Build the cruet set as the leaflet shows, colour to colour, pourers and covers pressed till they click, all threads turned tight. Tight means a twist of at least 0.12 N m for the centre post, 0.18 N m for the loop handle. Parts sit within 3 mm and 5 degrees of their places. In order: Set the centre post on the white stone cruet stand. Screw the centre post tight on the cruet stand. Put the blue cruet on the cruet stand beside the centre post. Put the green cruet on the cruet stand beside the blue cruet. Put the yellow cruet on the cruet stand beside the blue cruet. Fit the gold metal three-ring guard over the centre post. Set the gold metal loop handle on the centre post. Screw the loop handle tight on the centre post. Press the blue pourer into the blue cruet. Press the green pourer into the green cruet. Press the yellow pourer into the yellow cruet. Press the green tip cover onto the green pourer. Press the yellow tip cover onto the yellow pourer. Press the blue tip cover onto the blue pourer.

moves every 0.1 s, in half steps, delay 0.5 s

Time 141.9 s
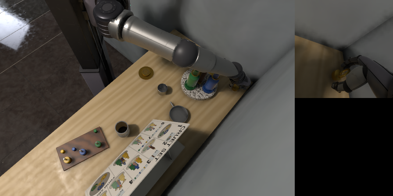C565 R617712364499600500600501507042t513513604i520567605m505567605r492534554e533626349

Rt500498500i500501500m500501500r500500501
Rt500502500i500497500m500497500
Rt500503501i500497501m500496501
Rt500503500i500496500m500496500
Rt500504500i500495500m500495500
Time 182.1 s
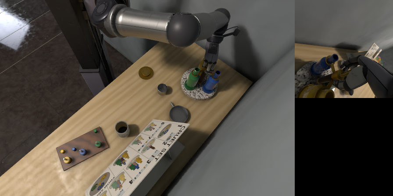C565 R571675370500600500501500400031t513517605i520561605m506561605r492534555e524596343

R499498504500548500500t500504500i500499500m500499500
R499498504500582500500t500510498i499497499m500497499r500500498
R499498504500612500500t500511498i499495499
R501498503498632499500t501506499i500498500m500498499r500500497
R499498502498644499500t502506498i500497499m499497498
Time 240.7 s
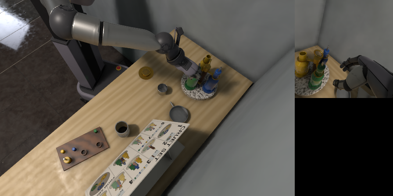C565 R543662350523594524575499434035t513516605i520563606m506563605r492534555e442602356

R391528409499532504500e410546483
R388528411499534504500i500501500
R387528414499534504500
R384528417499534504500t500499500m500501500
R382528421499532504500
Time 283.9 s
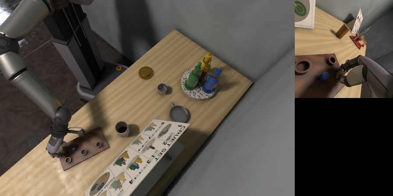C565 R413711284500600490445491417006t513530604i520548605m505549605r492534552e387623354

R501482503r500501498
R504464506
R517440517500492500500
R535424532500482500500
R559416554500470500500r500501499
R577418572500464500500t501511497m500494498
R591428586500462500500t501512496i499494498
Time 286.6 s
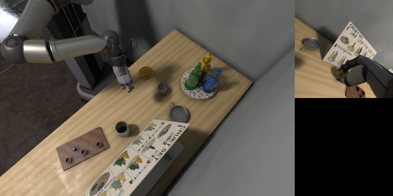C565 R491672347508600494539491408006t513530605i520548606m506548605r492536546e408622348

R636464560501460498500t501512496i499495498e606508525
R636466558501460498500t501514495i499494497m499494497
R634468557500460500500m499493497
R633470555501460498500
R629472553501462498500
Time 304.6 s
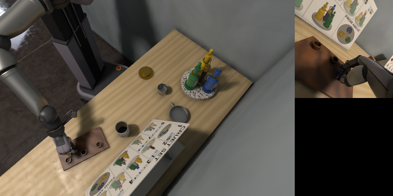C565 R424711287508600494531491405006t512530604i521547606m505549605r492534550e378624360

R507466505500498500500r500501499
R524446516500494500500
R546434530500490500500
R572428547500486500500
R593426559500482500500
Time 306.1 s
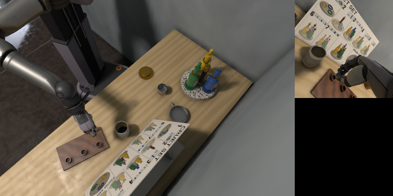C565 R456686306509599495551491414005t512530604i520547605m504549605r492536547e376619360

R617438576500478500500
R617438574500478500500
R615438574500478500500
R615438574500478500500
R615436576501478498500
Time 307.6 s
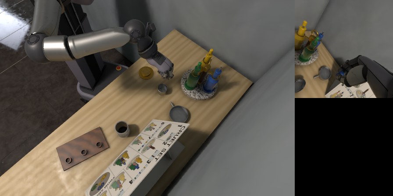C565 R524650348510600500583492444005t513530604i520547605m504549604r492536547e426618349

hold
hold
hold
hold
R499498504
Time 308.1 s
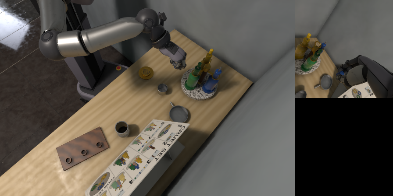C565 R531646353510599500584492447005t513530604i520547605m504549604r492536547e433617350

R497498503
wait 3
B501499500
B509496500
B523490500
B535484499
B540482499
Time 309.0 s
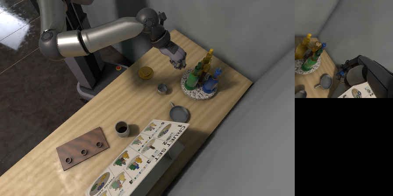C565 R531646353510599500585492447005t513530604i520547605m504549604r492536547e433617350

B536484499
B524489500
hold
hold
hold
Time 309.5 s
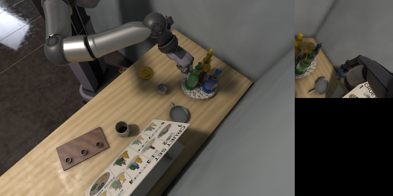C565 R541647343510600500584492447005t513530604i520547605m504549604r492536547e443617340

hold
hold
hold
hold
hold
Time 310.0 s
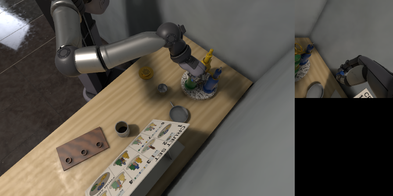C565 R544645339510599500584491447005t513530604i520547605m504549604r492536547e447617336

R503484508
R515474512500496500500
R541474528500492500500t502513495i498491496m501495498
R566486546500488500500
R591504564500484500500
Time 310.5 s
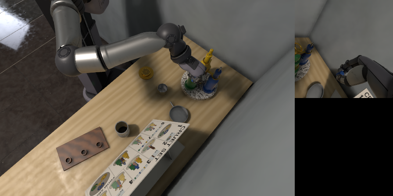C565 R545646339510600500584492447005t513530604i520547605m504549604r492536547e448617336

R608520575500480500500
R618532583500478500500
R618540583498478499500e610516565
R606550576499480497500
R587558565499482497500
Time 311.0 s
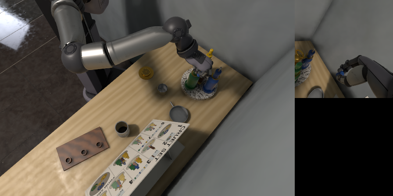C565 R554643344510600501587492452005t512530604i521546605m506549605r492536547e456615339

R558558544499486497500
R533552525
R515534512
hold
hold
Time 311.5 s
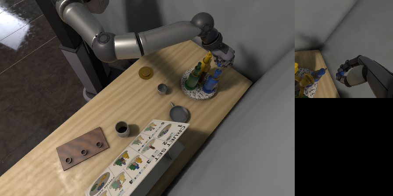C565 R576652359509600502593492465005t512530604i521546605m506549605r492536547e476618350

hold
R499498504500500500500t504514495
hold
hold
R496504505500500504500
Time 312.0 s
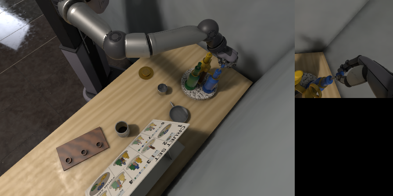C565 R581659362510599502594491468005t512530604i521546605m506549605r492536547e480621353

R493510506499500508500
R493516506e507510505
R496520505498500506500
hold
hold
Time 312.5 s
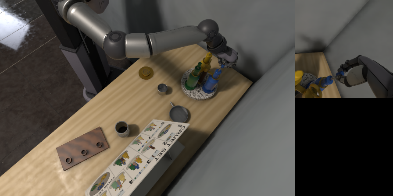C565 R581659362509600503595492468005t513530604i521546605m506549605r492536547e480621354

hold
R497500503
hold
hold
R499504502t504517494i497491497m499493498
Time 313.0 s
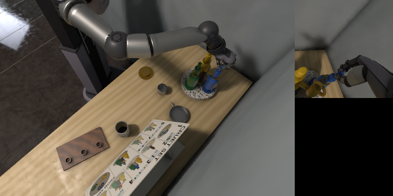C565 R580662362506600502595495468005t513530604i521546605m506549605r492536547e481622354

R499510502t505522491i497488495m499490496
R501514503t505523490m499490495
R501516503i497487494
R501516503i496487494m499489494
R501520503
R502524501
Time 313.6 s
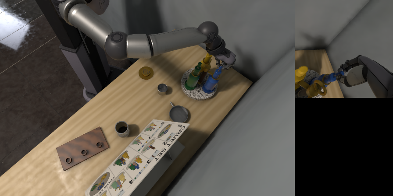C565 R580663362505600502595495468005t513530604i520547605m505549605r492536547e481623354

R504526501
hold
R502522501
R500512500
R497500501
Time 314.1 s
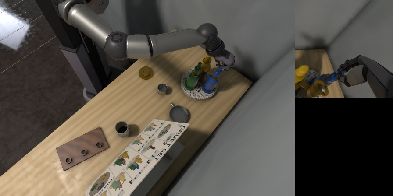C565 R580665362507600502595494468004t514531604i521546605m505549605r492536547e481623355

R497490501
R497482503t502521491
R497482503
hold
hold
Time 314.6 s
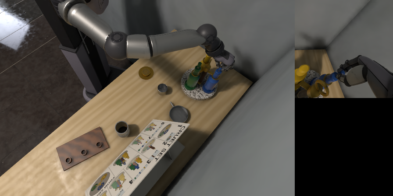C565 R580665362506600502595494468003t515532604i521545604m505549605r492536547e481624355

hold
hold
hold
R499502504
R499508504t501516494i497491497m500491496
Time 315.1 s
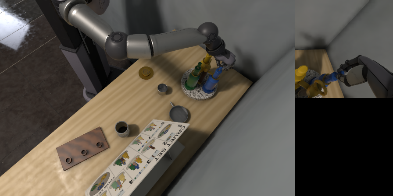C565 R580663362505600502595495468003t514532604i521545604m505550605r492536547e481622354

Rt500505498i499497499m500497499
Rt500499500i500501500m500501500
Rt500498500i500502500m500502500
Rt501498500i500503500m500504500
Rt501497500i500504500m500504500
Rt500496500i500507500m500505500r500499504
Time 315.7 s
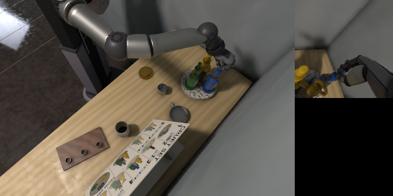C565 R580664362505600502595495468004t514531604i522545605m506550605r492536547e481623354

Rt499496500i499506500m500502500r500498505
Ri498504500r500498505
Rt499499500m500499500r500499504
Rr500500503
hold
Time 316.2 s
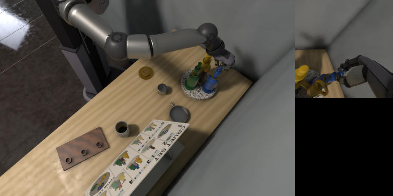C565 R580664362506600502595495468014t514526604i522551605m505555605r492535548e481623354

hold
R497482503r500500501
R497466503t499498500i500502500m500502500
R493448502505500498500
R490442503512500496500t500496500i500504500m500504500
R482440502520498493500
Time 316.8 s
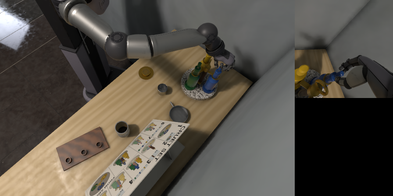C565 R580664362505600502595495468018t513524604i520555605m505555605r492534555e481623354

R475442503524498492500t500496500i500504500m500504500e468500473
R467446507527498491500t500496500i500504500m500503500e459502467
R460452509529498492500t500496500i500504500m500504500
R458454510530498490500t500495500i500504500m500504500
R457454512530498490500i500503500m500504500
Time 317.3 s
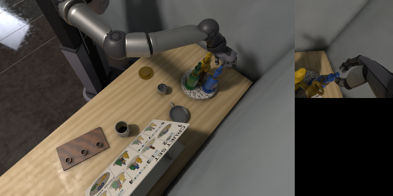C565 R579657362507600505595495468024t513521604i520558605m505558605r492534555e479620353

R457454512530498490500t500495500i500504500m500504500
R460454510529498492500m500503500
R464456510524498494500t500497500i500503500m500503500
R471460508519500494500t500498500i500502500
R480472507
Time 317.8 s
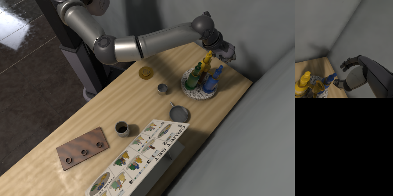C565 R573647364513596524595495469035t513516604i520563605m505563605r492534555e471620346

hold
hold
hold
hold
hold
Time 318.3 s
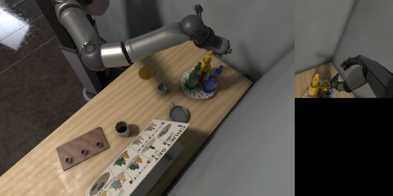C565 R566639366518590540595495468044t512511604i520567605m506568605r492534555e464620342

hold
hold
hold
hold
hold
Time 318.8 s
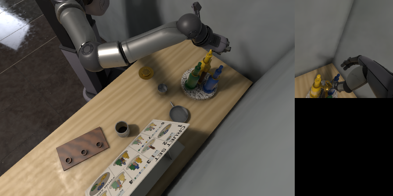C565 R565637366519589542595495468044t512511604i520568605m506568605r492534555e463620341

hold
hold
hold
hold
hold
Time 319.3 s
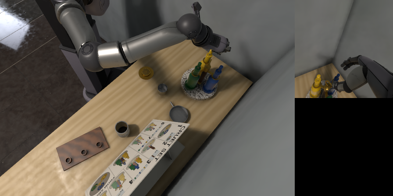C565 R565637366518589541595495468044t512511604i520568605m506568605r492534555e463620342

done
